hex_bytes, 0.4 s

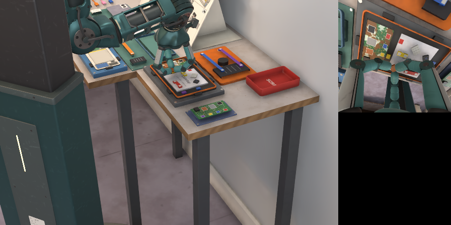R -20 800 1396, 0 100 0, 26 1 -97, 13, tips 0 -17 136, 9 5 136, -15 9 136. Base. Camera 836, -2 56 83, 100 4 0

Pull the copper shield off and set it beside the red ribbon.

7FD87D87F7EB8079BAFFF800800800800800800800800800800800800
